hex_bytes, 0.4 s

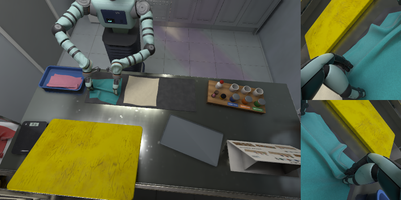R -434 1033 599, 0 100 -1, -9 -1 -100, 0, tips 12 33 106, 20 40 105, 4 42 106. L -242 1036 589, 0 100 1, 9 -1 100, 56, tips 12 -5 104, 18 -73 106, 4 -74 105. Base. Camera 1055, 1 90 44, 100 -1 0

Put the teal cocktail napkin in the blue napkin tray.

800800800800800800FFF8008008008008008008008008007FD8058328008008004F7800800800800800800800800800800800800
